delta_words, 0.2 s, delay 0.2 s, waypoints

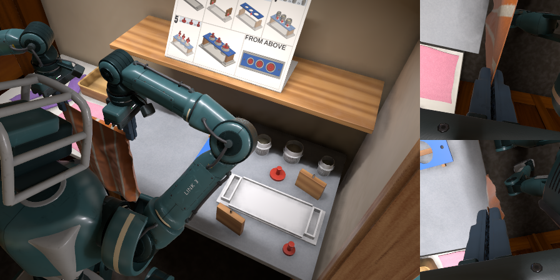R -191 629 598, 0 100 -1, -44 -1 -90, 2. L -398 626 702, 0 100 -1, -45 -1 -89, 2. Base. Camera 1012, 2 73 68, 100 -3 0

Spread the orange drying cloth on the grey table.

R down 10 away 5 tipaway 0 close 1 L down 10 away 5 tipaway 0 close 2 B500500500
